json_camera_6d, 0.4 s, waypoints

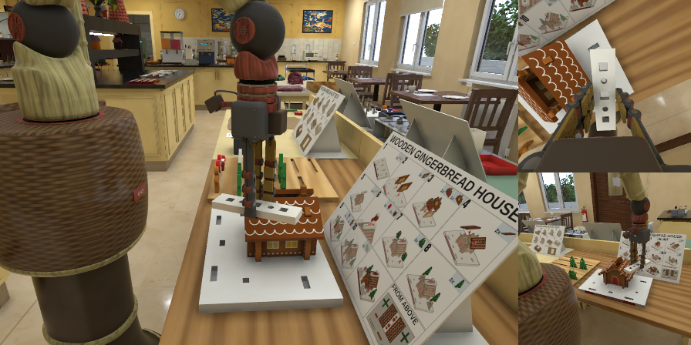R -5 50 592, -1 94 35, -39 32 -86, 39. Base. Camera 445, 1 -94 -35
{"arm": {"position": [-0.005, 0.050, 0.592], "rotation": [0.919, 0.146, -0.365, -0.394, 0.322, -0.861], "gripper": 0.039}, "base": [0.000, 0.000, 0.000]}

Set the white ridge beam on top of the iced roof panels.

{"arm": {"position": [0.039, -0.030, 0.691], "rotation": [1.000, 0.006, 0.012, 0.009, 0.361, -0.933], "gripper": 0.030}, "base": [0.000, 0.000, 0.000]}
